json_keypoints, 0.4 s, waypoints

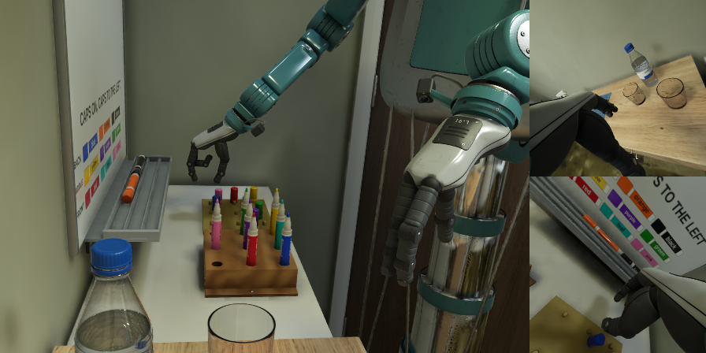R 302 -491 109, 1 -8 -100, 83 -56 5, 22, tips 16 21 124, 15 73 126, 6 44 74. L 458 201 255, 0 0 -100, -98 -20 0, 96, tips 15 12 123, 21 -106 124, 4 -106 125. Base. Camera 871 463 466, -59 -75 -30, -80 60 6
{"right": {"points": [301.5, -481.2, 228.3, 285.0, -479.0, 107.6, 319.7, -502.5, 109.7], "thumb": [15.5, 21.2, 124.1], "index": [15.4, 72.5, 125.5], "middle": [6.1, 43.6, 73.7]}, "left": {"points": [458.0, 201.4, 375.5, 401.2, 189.8, 255.4, 514.9, 212.9, 255.5], "thumb": [15.1, 12.0, 123.1], "index": [21.2, -105.6, 124.3], "middle": [4.1, -106.2, 125.3]}, "base": [0.0, 0.0, 0.000]}

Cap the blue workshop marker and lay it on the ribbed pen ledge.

{"right": {"points": [262.8, -503.7, 189.6, 245.9, -492.3, 69.5, 280.3, -516.3, 69.7], "thumb": [15.7, 21.0, 124.1], "index": [15.3, 72.2, 125.5], "middle": [5.8, 44.0, 73.8]}, "left": {"points": [458.6, 200.8, 375.5, 401.2, 190.0, 255.7, 515.0, 212.6, 255.3]}, "base": [-0.6, -0.1, 0.000]}
